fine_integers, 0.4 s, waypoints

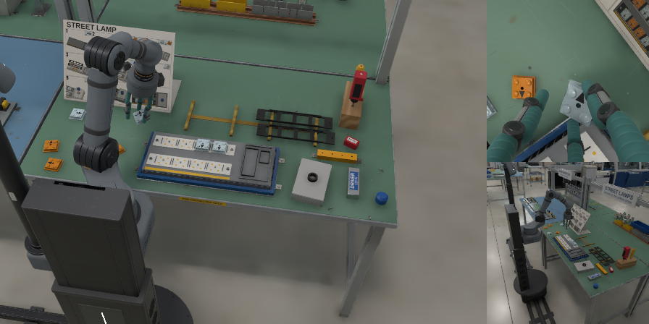R 516 63 115, 4 23 -97, 100 6 5, 51. Base. Camera -782 -449 1453, 65 6 -76, 14 -99 3
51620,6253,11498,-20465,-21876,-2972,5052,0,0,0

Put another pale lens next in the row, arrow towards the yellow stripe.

50533,2036,11432,-14160,-27838,-1354,4489,2,-3,0
